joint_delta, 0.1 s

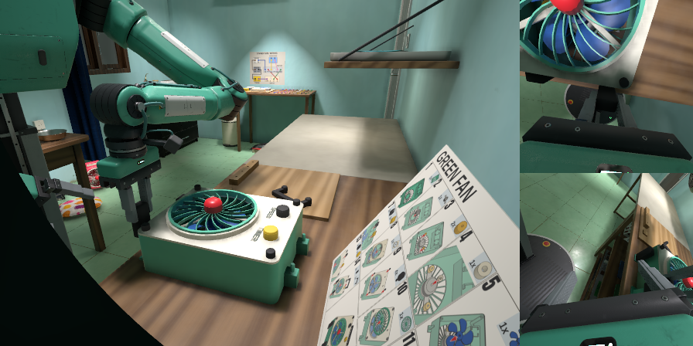R joints -21 6 -17 126 -126 91 -121, 268 -3 863, -13 81 -57, 60 52 61, 110. L joints 45 30 -76 118 52 -98 96, 404 75 871, -1 0 -100, 27 -96 0, 33. Torso joints 729. Base. Camera 894 -204 1153, -53 76 -37, 82 57 -1

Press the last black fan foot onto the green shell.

L499500498494493503499467 B500500500
